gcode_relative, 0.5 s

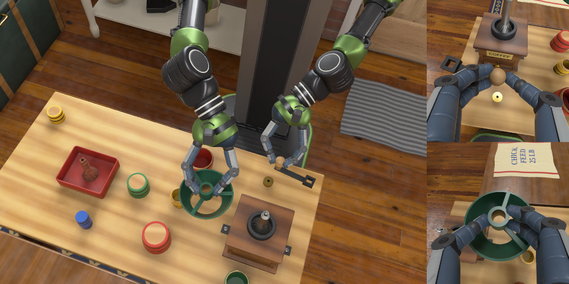R 610 -21 251, 75 13 -64, 17 -99 0, 22, tips 0 -19 145, 12 20 146, -12 20 147. L 444 106 155, 77 6 -64, 8 -100 0, 15, tips 0 17 145, 12 -15 146, -12 -15 145. Base. Camera 927 78 990, -49 -14 -86, -32 95 3

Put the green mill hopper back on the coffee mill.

T1 G91 G1 X-6.5 Y46.7 Z14.2 A0.2 B-0.2 C19.4 S7.4
T2 G91 G1 X0.0 Y0.0 Z0.0 A0.0 B0.0 C0.0 S0.1
